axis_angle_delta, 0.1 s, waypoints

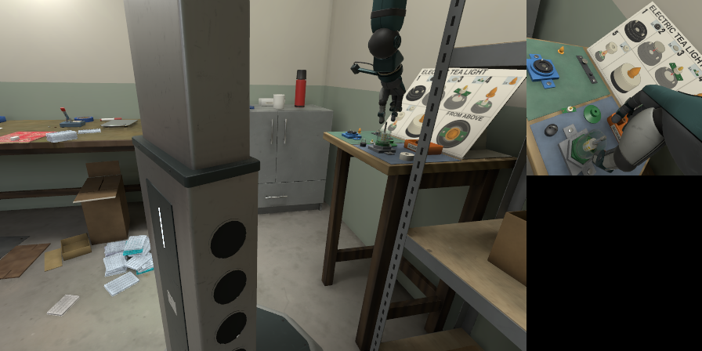R 569 3 908, 0 0 -100, 100 -3 0, 33, tips 15 14 124, 15 79 125, 7 43 74. Base. Camera -270 -431 1034, 58 73 -36, 79 -61 2

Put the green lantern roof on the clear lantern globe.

position: 1.0 0.3 1.1; rotation: -0.36 0.92 -0.17 0.2; gripper: 2.6; thumb: 0.0 0.4 0.0; index: 0.0 -0.4 0.0; middle: 0.0 0.0 0.0
base: 0.0 0.0 0.0
